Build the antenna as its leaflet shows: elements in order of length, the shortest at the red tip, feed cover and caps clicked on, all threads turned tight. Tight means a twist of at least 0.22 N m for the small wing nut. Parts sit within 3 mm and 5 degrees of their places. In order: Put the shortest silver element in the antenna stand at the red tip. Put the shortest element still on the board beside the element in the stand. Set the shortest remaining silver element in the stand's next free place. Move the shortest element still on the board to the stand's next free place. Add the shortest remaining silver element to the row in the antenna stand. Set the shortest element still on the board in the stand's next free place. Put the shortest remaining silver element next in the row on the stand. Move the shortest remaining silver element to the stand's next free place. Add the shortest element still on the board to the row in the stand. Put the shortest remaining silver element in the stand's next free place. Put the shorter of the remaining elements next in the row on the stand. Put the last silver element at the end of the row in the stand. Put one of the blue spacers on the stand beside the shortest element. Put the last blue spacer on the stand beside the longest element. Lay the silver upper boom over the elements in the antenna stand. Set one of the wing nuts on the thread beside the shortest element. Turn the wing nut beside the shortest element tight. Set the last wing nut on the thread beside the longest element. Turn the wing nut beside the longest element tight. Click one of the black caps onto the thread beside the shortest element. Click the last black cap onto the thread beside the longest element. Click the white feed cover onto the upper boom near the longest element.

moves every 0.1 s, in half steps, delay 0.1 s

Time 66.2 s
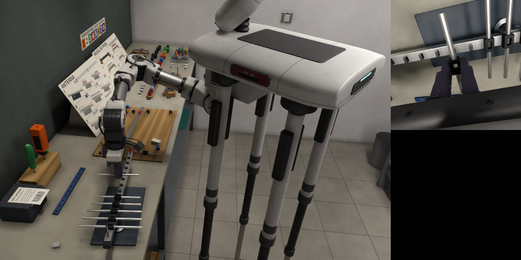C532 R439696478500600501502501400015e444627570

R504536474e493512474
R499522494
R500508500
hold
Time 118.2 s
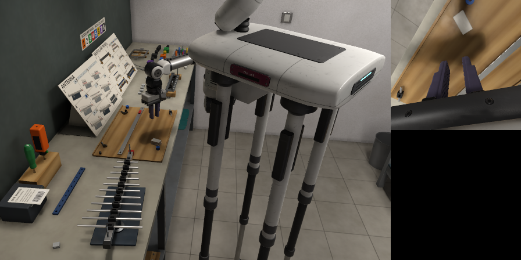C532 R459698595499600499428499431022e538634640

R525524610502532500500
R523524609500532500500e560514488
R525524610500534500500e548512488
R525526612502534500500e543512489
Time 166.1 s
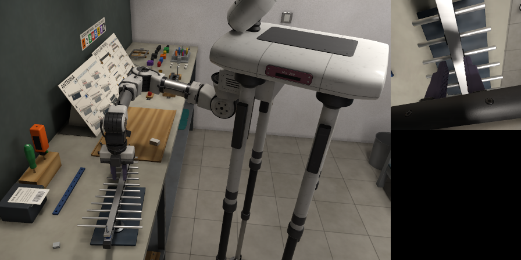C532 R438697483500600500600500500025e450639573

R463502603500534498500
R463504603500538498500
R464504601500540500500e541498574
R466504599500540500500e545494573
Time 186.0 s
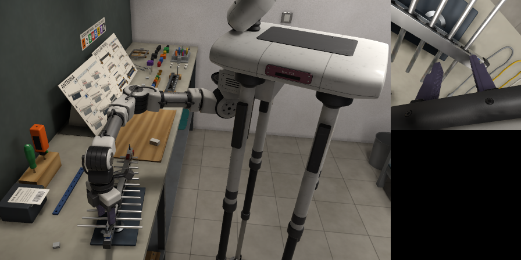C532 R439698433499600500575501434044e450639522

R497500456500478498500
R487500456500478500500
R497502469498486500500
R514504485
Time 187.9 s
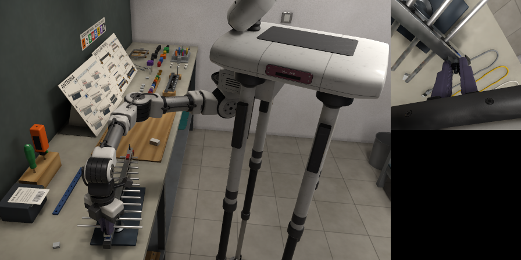C532 R441701423500600500585500448013e453642513

R498500502500602500500e502490502
R498500502500614500500
R498500502500618500500e502490500
R498500502500618500500
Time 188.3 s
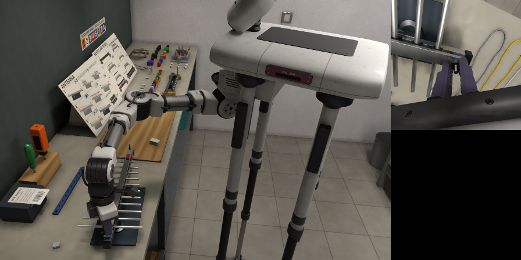C532 R441701423499600500540500408013e453640513

R497500503500592500500
R497500503500550500500e500494502
hold
hold
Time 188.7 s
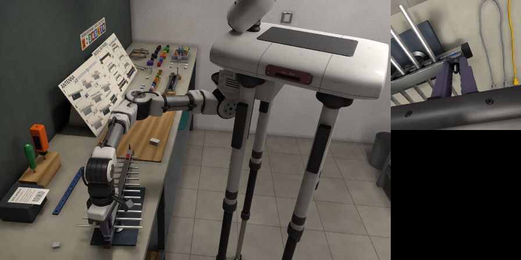C532 R441701423499600500480500402013e453639513

hold
R497500503500502500513
hold
hold
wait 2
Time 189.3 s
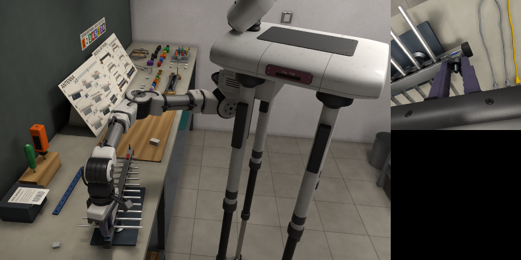C532 R440701424499600500478500402025e453639513

hold
R500490498
R500474500
R497454514
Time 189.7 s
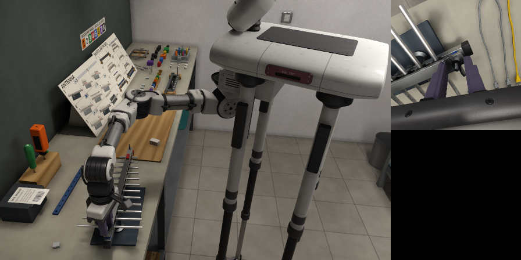C532 R440699424499600500478500402026e453639513

R490440539500502500500
R481448568500506500494e483462568
R474472591500512500500
R469494604500516500500
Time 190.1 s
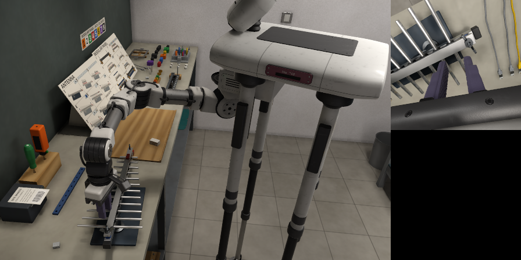C532 R438689433499600500475500403026e451633520

R468502608500518498500
R468502610500520498500e489490606
R470502608502520498500e496488602
R470500608502520500500e503490601
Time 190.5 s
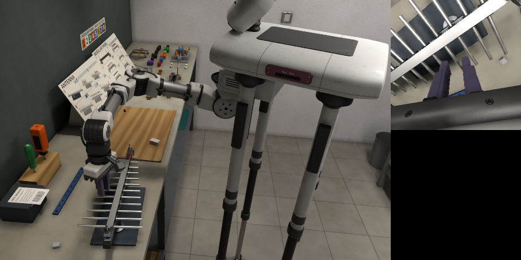C532 R432689456499600499462499407020e448631542

R468500608500518500500e507494598
R468502608500518500500e512496595
R468502608500520498500e517496592
R470502608500520498500
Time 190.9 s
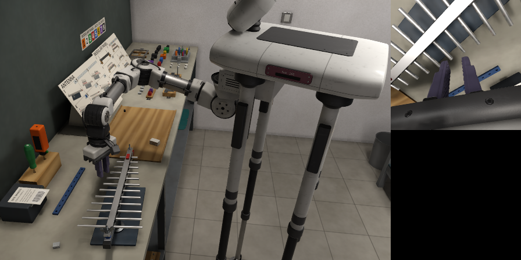C532 R426689479499600500450499413020e449629563

R468504608502518500500
R468508608502518500500
R468508608500520500500e534500579
R470512608500520500500e538498578
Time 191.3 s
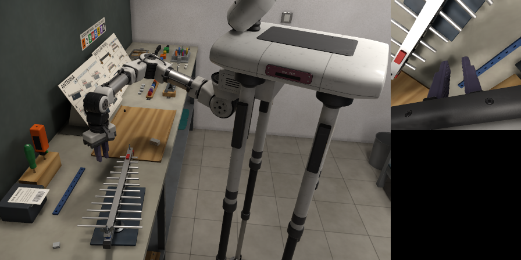C532 R420690501499600500439500421020e455630582

R471514606500520500500
R469518606500518500500
R469522606500518500500
R469528604502520500500e537512555
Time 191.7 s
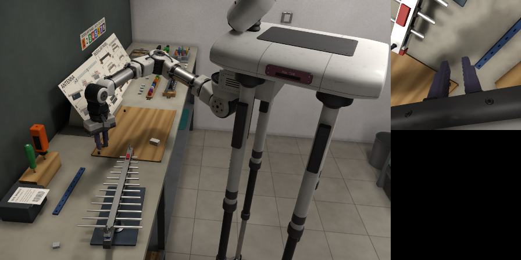C532 R414694524499600499428499430020e463631598

R469532604502520500500e536512549
R470534602500518500500e535512545
R470536602500518500500
R470538600500520500500
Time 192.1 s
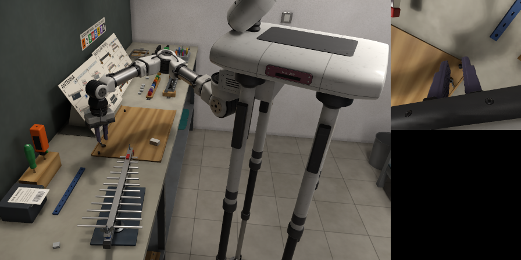C532 R408700545499600500419499441020e471634608

R472542600500520500500
R474548593500516500500
R477558577502510500500e515526518
R485560552502506500500
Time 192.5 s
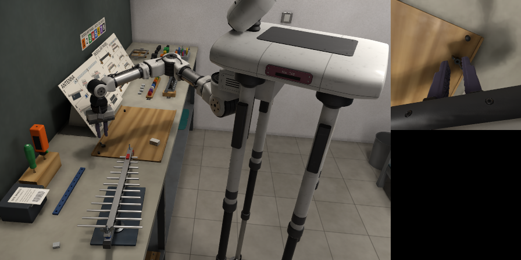C532 R403710565500600499413499452020e477640615

R493552525
R498534508
hold
R500502500
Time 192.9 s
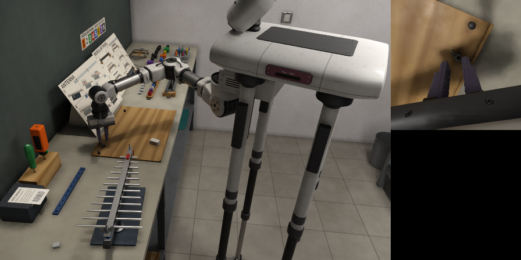C532 R402719570500600500412500453020e478645617

hold
hold
R497500497500490500504
R497498493500480500500
R496498491500472500500
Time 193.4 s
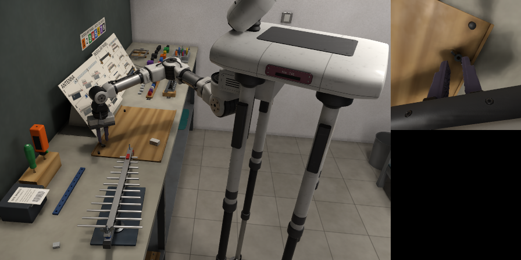C532 R401719570499600500413500451020e478645617

R496498491500466500500
R495498493500462500500e495496495
R495498493500460500500
R495498493500460500500
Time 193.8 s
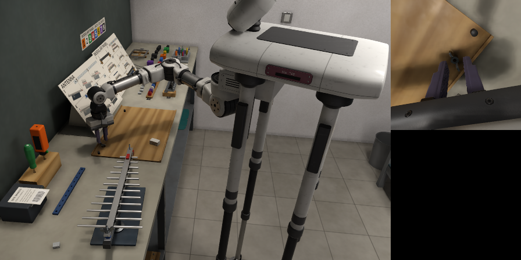C532 R401719569499600500427500432024e477646616

R496498491500460500500
R496498491500460500500
R496498491500460500500e495496495
R495498493500460500500
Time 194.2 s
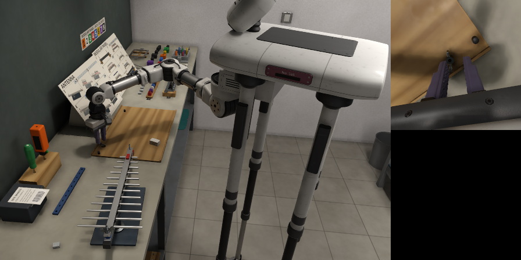C532 R400718567500600500449500414024e475646615

R496498491500460500500
R496500491500462500500
R496498491500462500500
R495498493500460500500
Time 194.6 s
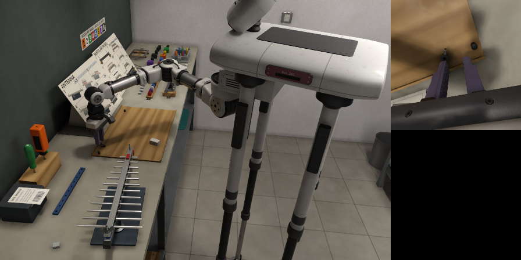C532 R399718565500600500476500403024e474646613

R495498493500460500500e495498495
R495500493500462500500
R496498491500462500500
R496498491500460500500
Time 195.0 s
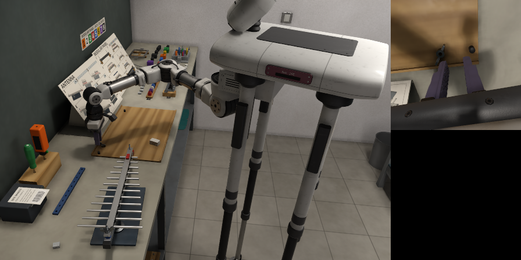C532 R398717564500600499504499400024e473647612

R496498491502460500500e493494492
R496500491502460500500
R496498491500460500500
R495498493500462500500
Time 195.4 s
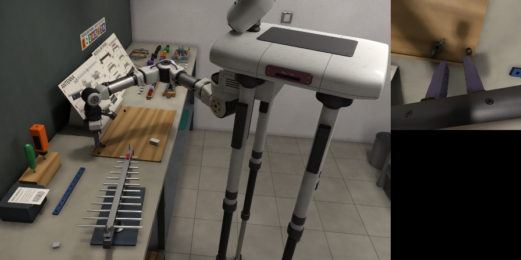C532 R397717562500600500533500406024e471646611

R495500493500462500500
R495500493500460500500
R496498491500460500500e497494495
R496498491500462502500
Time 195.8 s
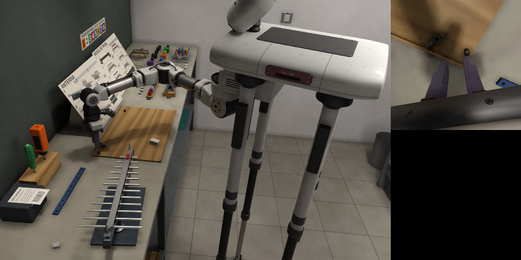C532 R396717560500600500558500419024e470648610

R494498490500462502500
R492500488500462500500
R491502484500466500500
R490510479500480500500
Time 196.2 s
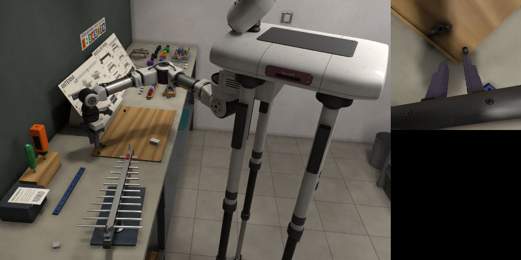C532 R395717558500600500578500438024e469648608

R490518481
R492516488
R497508495500500500500
hold
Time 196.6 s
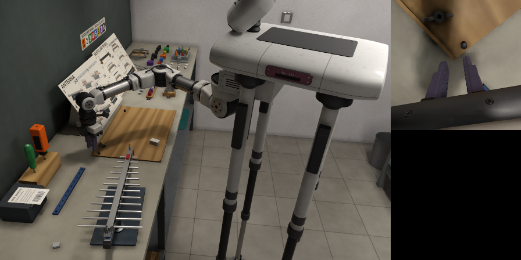C532 R393719555500600500584500445024e466650606

hold
R500484500
R500466500e500478500
R500442500e502464500
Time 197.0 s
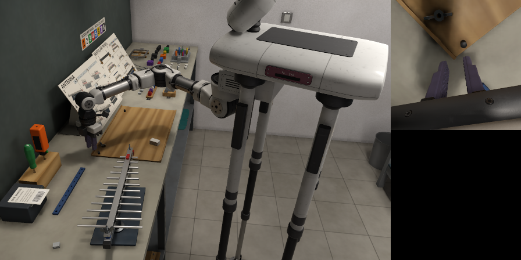C532 R393718554500600499584500445024e466650606

R500424500e500458498
R502410500e504454499
R500402500502500500500e507446497
R502406500
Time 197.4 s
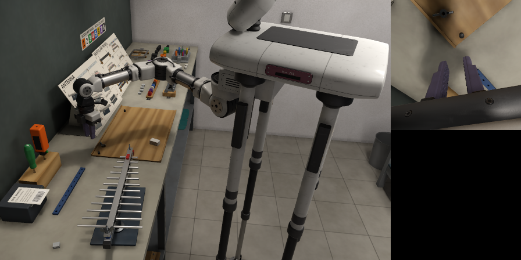C532 R393701555500600500584500445024e467641606

R500420498
R502462498
R504502499
R504516499
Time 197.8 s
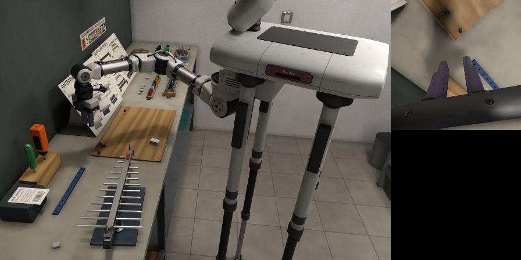C532 R393689554500600500584500445024e468634605

hold
R500502500
hold
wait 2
R504500509500494500496
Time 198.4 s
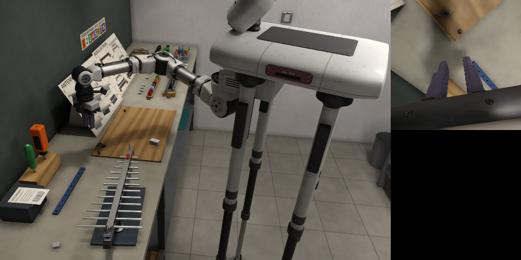C532 R393690554500600500584500445024e468635605

R508502520500486500500
R512504529500476500500
R514508532500468500500e520502523
R514512530500464500500e522502523
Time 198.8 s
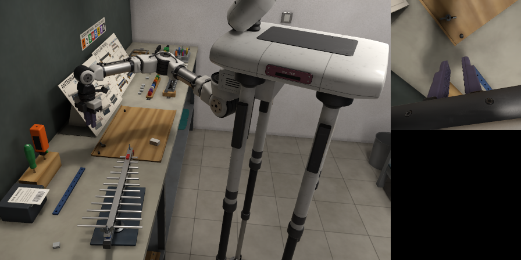C532 R395691558500600500588500453020e470636608

R512516529500464500500
R512520529500464500500
R510522529500464500500
R509526523500462500500
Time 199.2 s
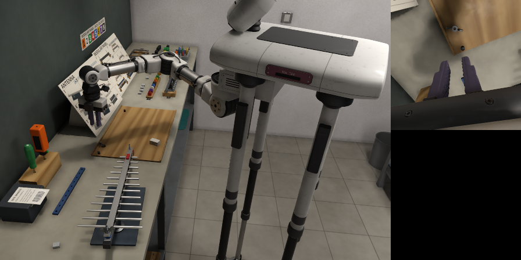C532 R398694564500600500597500478020e474637612

R508528518500462500500
R507532514500464500500e508514510
R505534513500464500500e510512510
R504536511500464500500
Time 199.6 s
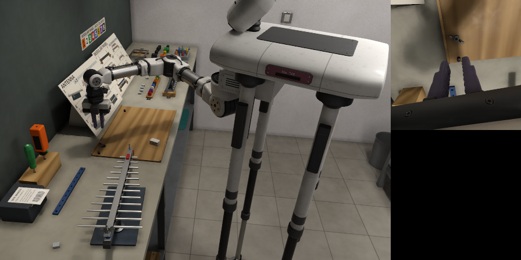C532 R400700568500600500600500505020e477641615

R503538507500464500500
R503538505500464500500
R501536504500464500500
R501542504500468500500
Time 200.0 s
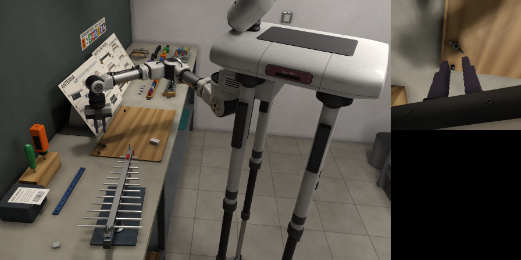C532 R400708570500600500595500531020e477646616

R501548504502474500500e499520504
R502548502500486500500e500520502
R500538500e500514500
R500522500
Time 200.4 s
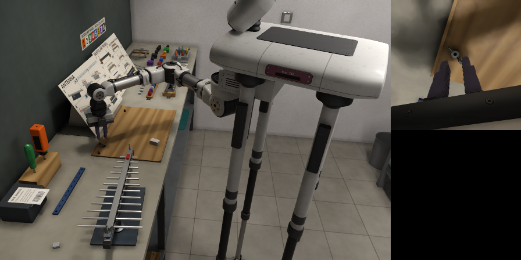C532 R401717570500600500588500548020e478650617

hold
hold
R500500500
R500502500
R500514500
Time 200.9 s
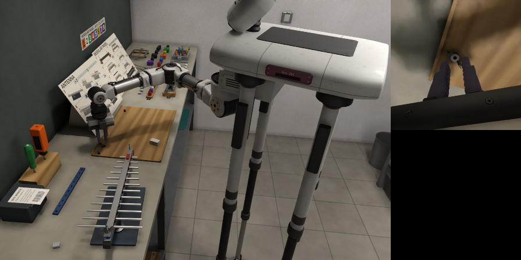C532 R401720570500600500588500548020e478651617

R500528502
R500536500
R500532500
R500518500
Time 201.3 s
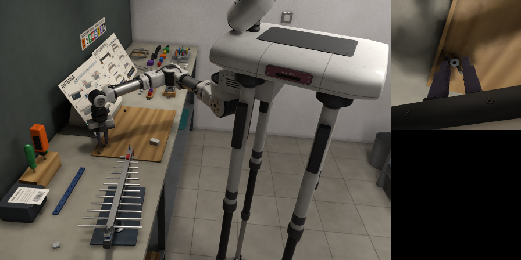C532 R401725571500600500588500548020e477654616

hold
hold
R500500500502500502480
hold
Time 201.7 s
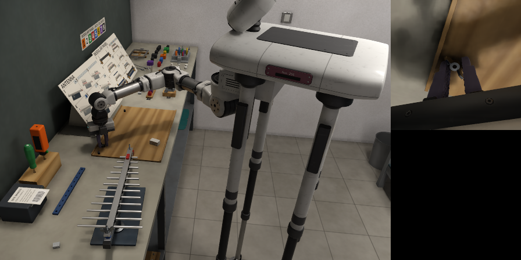C532 R401727570500600500588500548020e477656616

R500500500500500500500
hold
hold
hold
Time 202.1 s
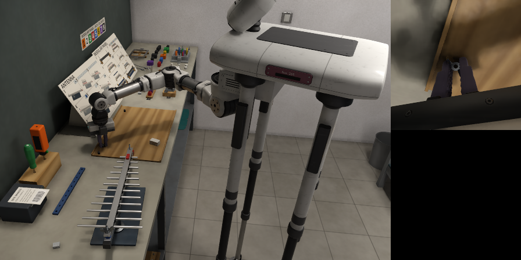C532 R401727570500600500588500548013e477656616

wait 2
R500482500
R503460497500498500500
R513432488500494500500e507462508
R525416477500488500500e510450508
